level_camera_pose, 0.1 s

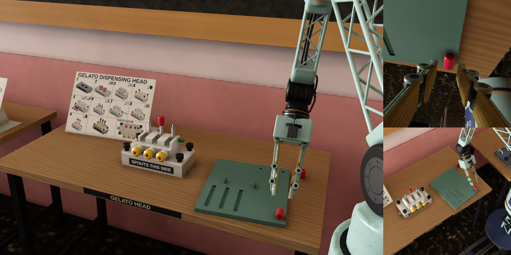R 314 669 1040, -18 84 -51, 95 1 -33, 39. Base. Camera 765, 1 40 92, 100 -2 0
R579667510482584449595501467039 B500500500

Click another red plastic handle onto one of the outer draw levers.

R579668510482584449595501468039
